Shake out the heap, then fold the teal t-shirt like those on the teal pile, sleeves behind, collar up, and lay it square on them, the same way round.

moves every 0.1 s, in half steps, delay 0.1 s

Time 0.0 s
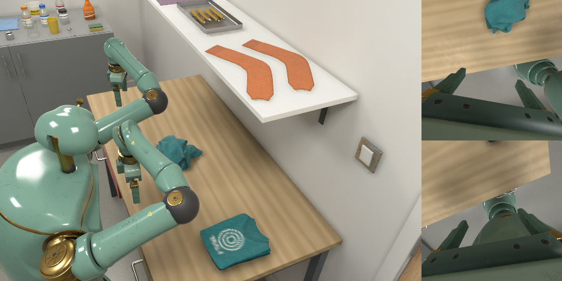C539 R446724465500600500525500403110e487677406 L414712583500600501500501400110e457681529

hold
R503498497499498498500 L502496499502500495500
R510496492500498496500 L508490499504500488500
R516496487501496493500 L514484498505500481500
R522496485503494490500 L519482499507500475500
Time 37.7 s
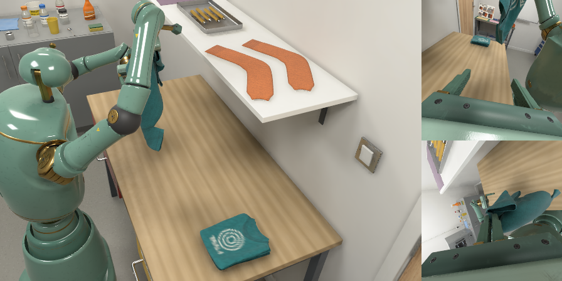C539 R453635545487570570530570435005e444655466 L425719613537538415408500460090e337723658

hold
hold
hold
hold
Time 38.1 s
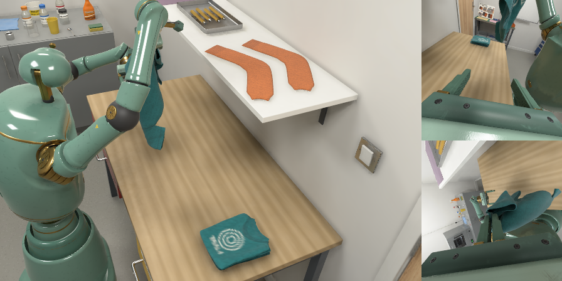C539 R453634545484570569533570436005e443653468 L425719613537538415408500460090e337723658

hold
hold
hold
hold
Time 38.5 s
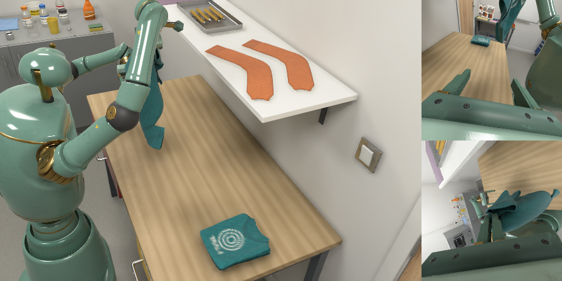C539 R453634545484570569532570436005e443653468 L425719613537538415408500460090e337723658

hold
hold
hold
hold
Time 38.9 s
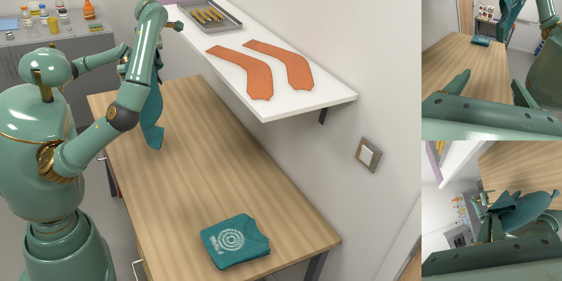C539 R453634545484570569532570436005e443653468 L425719613537538415408500460090e337723658

hold
hold
hold
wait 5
L505502476497500497495
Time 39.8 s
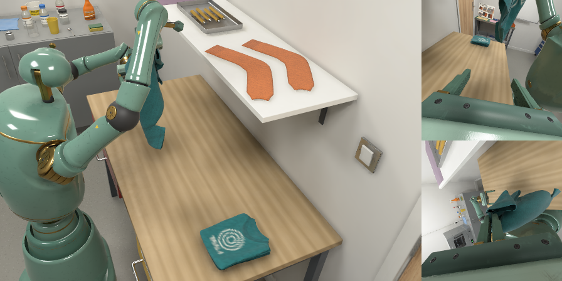C539 R453634545484570569532570436005e443653468 L425719613537538415408500460090e337723658

L513504453492502497490
L519508436488504496500
R499498498 L520508427487506495495
L523508417484506493500
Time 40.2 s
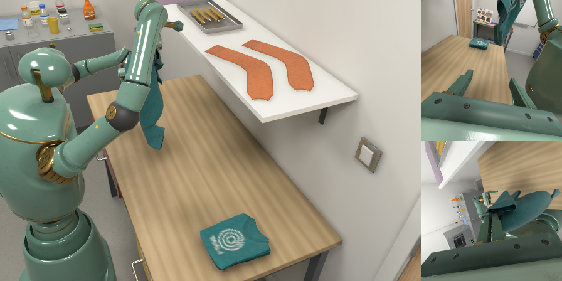C539 R453634545484570569532570436005e443653468 L427720605536533413408499461080e340727657

L525510412484506493495
L526510410483506494500
L527510407482506492495e547546472
L527510407482506492500
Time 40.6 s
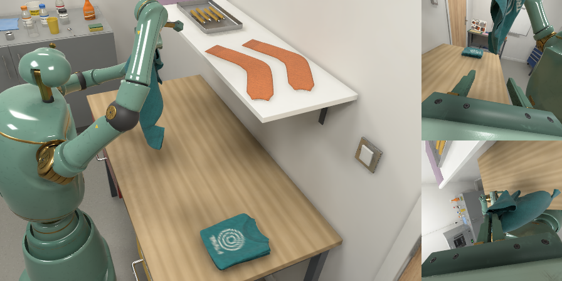C539 R453634545484570569532570436005e443653468 L432722587533521408406499466070e349736653

L526510410483504494495
L524510415484504493500
L520510423485504495495
L519508434488504496500
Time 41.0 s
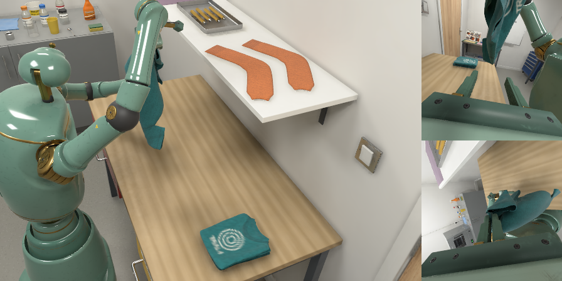C539 R453634545484570569532570436005e443653468 L438724568530508405405500470060e359746646

L515506446490502496500
L509504468
L502502488497500499500
hold
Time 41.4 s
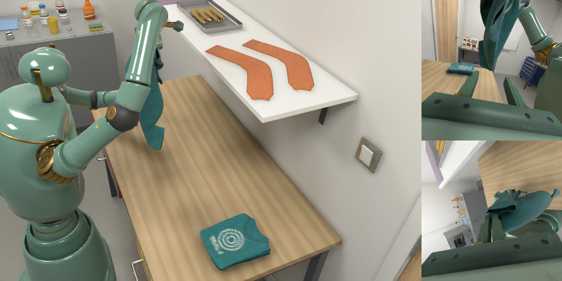C539 R453634545484570569532570436005e443653468 L441726556528500404404500472055e365753639

hold
hold
hold
L508498467500500500497
L519498436500500500495
